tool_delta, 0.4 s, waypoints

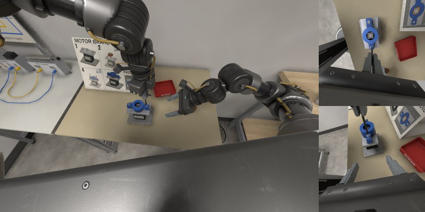R 46 474 279, -73 68 8, 11 0 99, 80. L -62 401 294, -1 100 0, 42 0 91, 5. Base. Head -8 59. Camera 1466, 0 86 51, 100 0 0

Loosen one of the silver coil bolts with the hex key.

R500500500 L501499500500500606495 B500500500
